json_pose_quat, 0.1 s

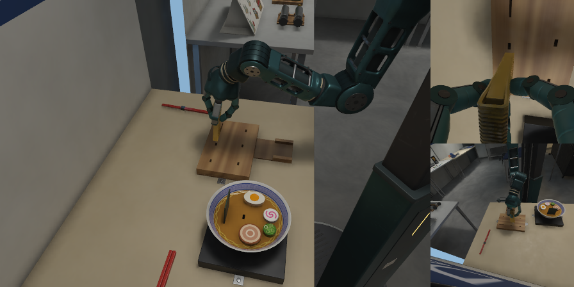R 296 336 158, 11 14 -98, -92 -36 -16, 13, tips 0 -14 152, 15 8 152, -12 7 151. Base. Camera -349 635 729, 66 -30 -69, -43 -90 -2
{"arm": {"position": [0.296, 0.336, 0.158], "rotation": [0.088, -0.826, 0.557, -0.008], "gripper": 0.013, "thumb": [0.000, -0.014, 0.152], "index": [0.015, 0.008, 0.152], "middle": [-0.012, 0.007, 0.151]}, "base": [0.000, 0.000, 0.000]}

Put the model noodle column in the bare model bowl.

{"arm": {"position": [0.253, 0.345, 0.179], "rotation": [0.089, -0.828, 0.553, -0.007], "gripper": 0.000, "thumb": [0.000, 0.002, 0.144], "index": [-0.005, -0.003, 0.140], "middle": [0.007, -0.004, 0.140]}}
